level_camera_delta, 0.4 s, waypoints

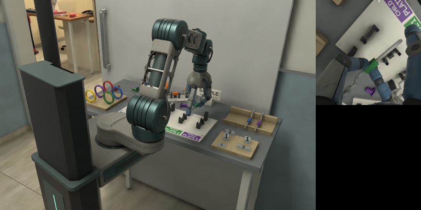R 186 582 1166, 1 100 1, -86 0 52, 6, tips 0 -12 156, 98 0 156, 0 14 157, -98 0 155. Base. Camera 682, 0 45 89, 100 -1 0

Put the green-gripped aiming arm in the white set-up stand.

R439526497500500501494t500522486i500500500m500465474r500500500 B500500500
